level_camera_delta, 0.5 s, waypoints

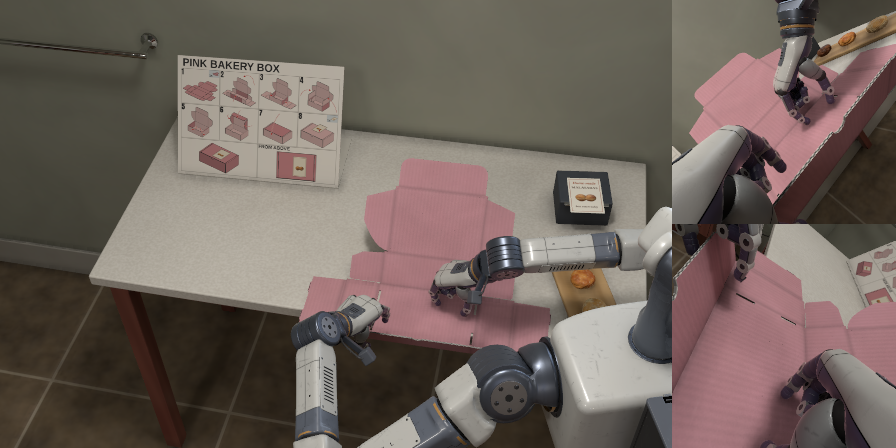R 171 1522 1212, 1 100 0, -86 1 50, 30, tips 15 16 124, 15 77 126, 6 44 74, -10 40 66, -21 39 59. L 7 1486 1123, 21 95 24, -58 32 -75, 34, tips 15 -13 124, 15 -80 125, 6 -44 75, -10 -40 66, -22 -39 59. Camera 1540, -4 72 69, 100 5 0

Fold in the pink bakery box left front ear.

R500512500498500497505t500500500i500511501m500500500r500500500l499500499 L451503525485541504499t500499500i500500500m500500500r500500500l501500500
